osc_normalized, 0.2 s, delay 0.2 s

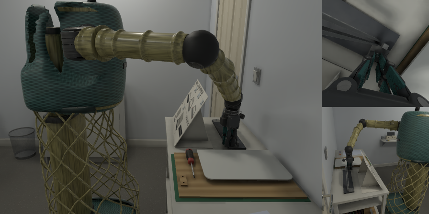R 728 -59 30, 0 0 -100, 31 -95 0, 14. Base. Camera 514 -1235 568, -10 95 -30, 99 11 1

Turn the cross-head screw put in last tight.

[0.032, -0.020, 0.006, 0.002, 0.002, 0.590, 0.74, 0.000, 0.000, 0.000]
